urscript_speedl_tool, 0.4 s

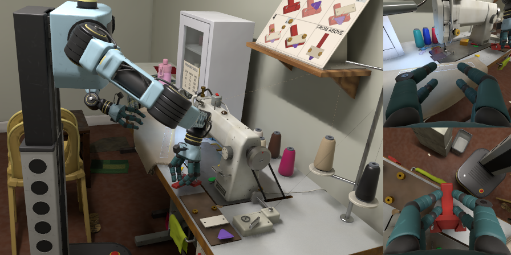R 21 686 1145, -20 95 -25, -78 0 63, 15, tips 19 -15 131, 19 16 131, -19 19 132, -19 -17 132. L -175 642 1536, 94 26 -21, -22 0 -98, 36, tips 19 26 131, 19 -26 131, -19 -26 131, -19 26 131. Base. Camera 738, 3 39 92, 100 -8 0

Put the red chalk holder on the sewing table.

speedl(in_tool([-0.047, 0.188, 0.013, -0.57, -0.02, 1.69]), a=5) # right
rq_move(221) # right
set_thumb([0.000, 0.000, 0.000]) # right
set_index([0.000, 0.000, 0.000]) # right
set_middle([0.000, -0.007, -0.002]) # right
set_ring([0.000, 0.006, -0.002]) # right
speedl(in_tool([0.000, 0.000, 0.000, 0.00, 0.00, 0.00]), a=5) # left
rq_move(171) # left
set_thumb([0.000, 0.000, 0.000]) # left
set_index([0.000, 0.000, 0.000]) # left
set_middle([0.000, 0.000, 0.000]) # left
set_ring([0.000, 0.000, 0.000]) # left
set_base([0.000, 0.000, 0.000])
